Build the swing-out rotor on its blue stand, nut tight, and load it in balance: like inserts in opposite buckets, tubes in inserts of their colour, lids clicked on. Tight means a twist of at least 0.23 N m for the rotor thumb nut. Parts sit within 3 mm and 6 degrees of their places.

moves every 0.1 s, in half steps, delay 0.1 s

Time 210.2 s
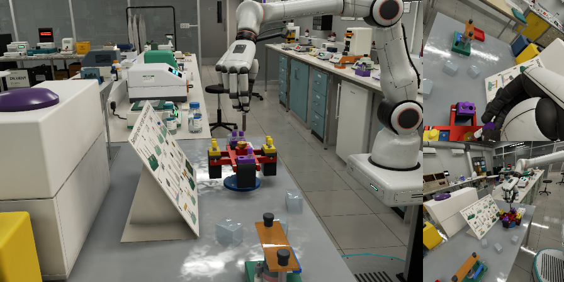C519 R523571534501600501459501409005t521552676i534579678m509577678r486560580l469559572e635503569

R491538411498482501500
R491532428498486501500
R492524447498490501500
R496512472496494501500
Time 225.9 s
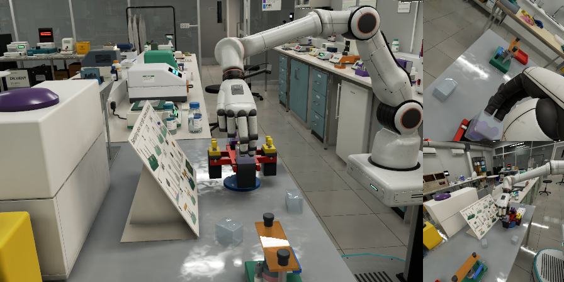C519 R522595513501600501505501400040t521535677i534596679m509596678r486560580l469559572e615513561

Rt500496500m500505500r500498505
Rt501498500i500504500r500496506l501498508
Rt501501500r500498508l501498506
R502494500t501498500i500502500m500503500l500500504
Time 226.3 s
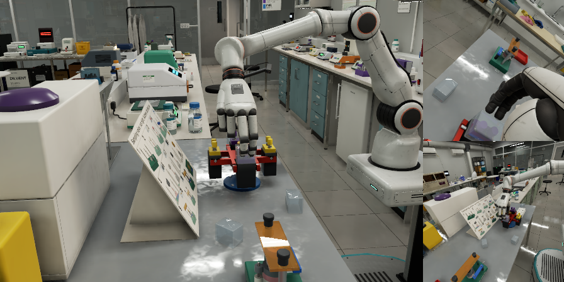C519 R522595513501600501504501400051t521530677i534602678m509602678r486558585l469557577e615513561

R502476500t500496500i500504500m500504500r500501505l500500502
R502452500r500500503l501500502
R500430492500504500500l501500502
R497424477500510500500r500500502l501500502
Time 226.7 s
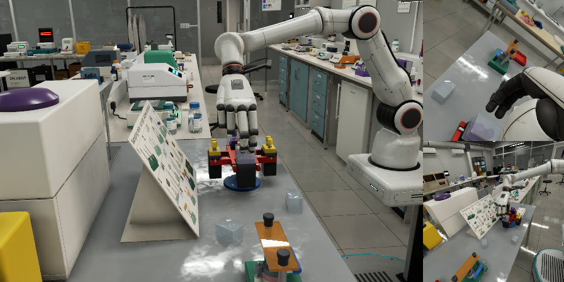C519 R522590513501600501504501400057t521527677i534606678m509606678r486557592l469556582e616512561

R490456448500520500500r500500501l500499502
R484500422500528500500
R479532408500532502500
R481542409499532504500
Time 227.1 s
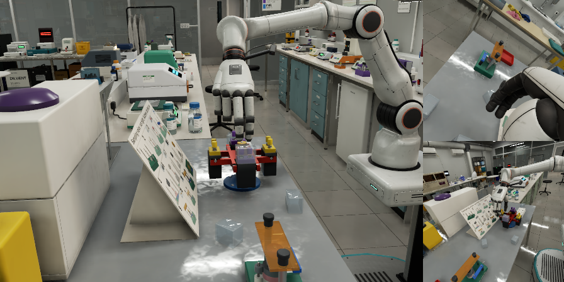C519 R520581502502600501491501400058t521527677i534606678m509606678r486557594l469555585e617512559

R482546411499534504500
R482546411497534503500
R482548411497532505500
R482550413499532506500
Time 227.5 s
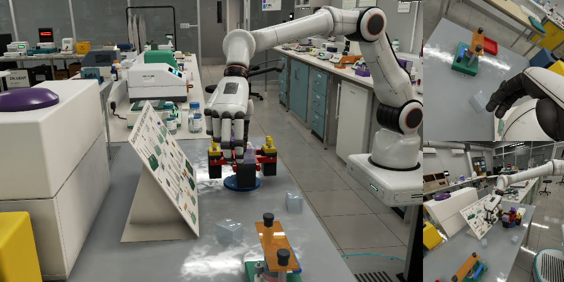C519 R515591483503600501466502406058t521527677i534606678m509606678r486557594l469555585e616514552

R480548411499534506500
R482548413497532505500
R482552420497530505500
R486556431499526504500
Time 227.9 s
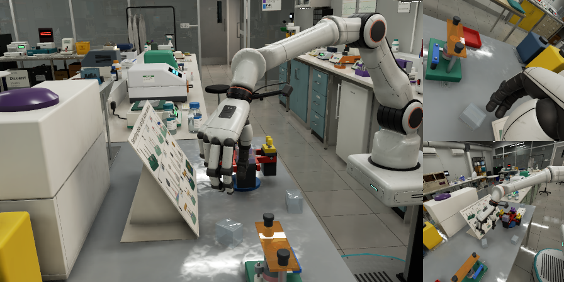C519 R510601464502600501445502417058t521527677i534606678m509606678r486557594l469555585e613518543

R492552455499516504500
R497540479497508505500
R499522496
R502508500
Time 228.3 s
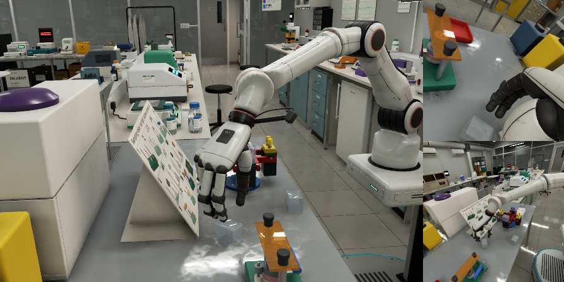C519 R508612453501600500434501425058t521526677i534606678m509606678r486557594l469555585e610523536

hold
R501498502500500500500
R501498502
hold
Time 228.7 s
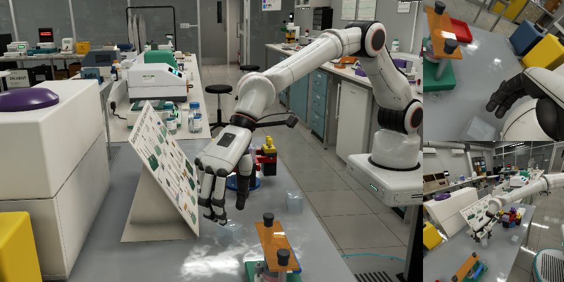C519 R508613452500600500434500425058t521526677i534606678m509606678r486557594l469555585e610523536

R501502502t500503500i500496500m500497500
R500518500t500505500i500494500m500495500
R499534498t500505500i500494500m500495500
R499542498t500504500i500494500m500495500
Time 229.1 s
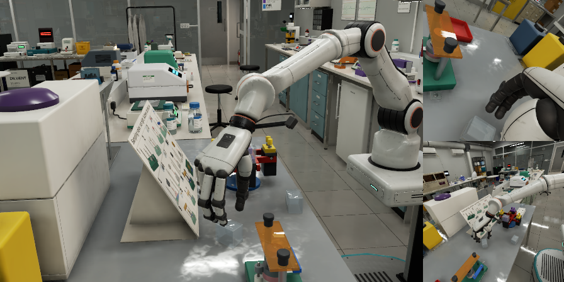C519 R508615452500600500434500425053t521529677i534603678m509603678r486557594l469555585e609524535

R500536500t500504500i500494500m500495500
R501524502t500504500i500494500m500495500
R503514503t500504500i500494500m500495500
Rt500504500i500498500m500495500
